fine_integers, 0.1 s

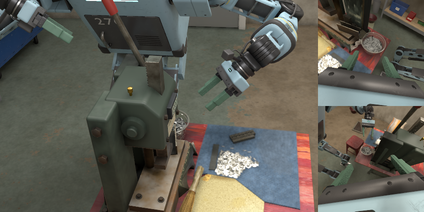R 446 -24 369, -16 73 -67, 82 47 32, 110. L 332 314 124, 34 -72 -61, -91 -42 0, 70. Camera 1259 465 786, -77 -25 -59, -25 97 -8
44632,-2367,36877,-10917,-22304,-8714,11000,33159,31395,12386,20723,-13256,10237,6967

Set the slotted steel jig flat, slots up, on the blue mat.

done
